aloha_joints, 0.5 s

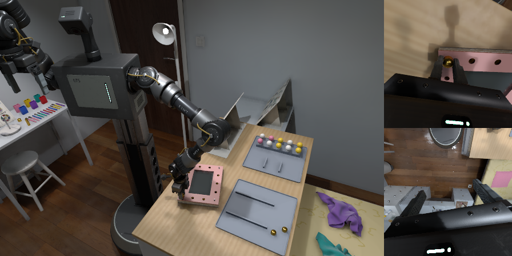R joints 163 4 -121 98 -52 69 -172, 383 -51 742, 0 0 -100, 0 100 0, 110. L joints 49 61 -124 114 -24 -40 -156, 205 389 44, 0 0 -100, -99 16 0, 22. Torso joints 915. Base. Camera 1014 683 1100, -78 -20 -59, -21 98 -6
[0.862, 1.063, -2.166, 1.983, -0.421, -0.704, -2.731, 0.20, 2.853, 0.074, -2.107, 1.712, -0.911, 1.208, -3.009, 1.00, 0.915, 0.000, 0.000, 0.000]

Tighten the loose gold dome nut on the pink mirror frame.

[0.856, 1.066, -2.156, 1.984, -0.424, -0.705, -2.639, 0.30, 2.852, 0.074, -2.106, 1.713, -0.911, 1.206, -3.008, 1.00, 0.915, 0.000, 0.000, 0.000]
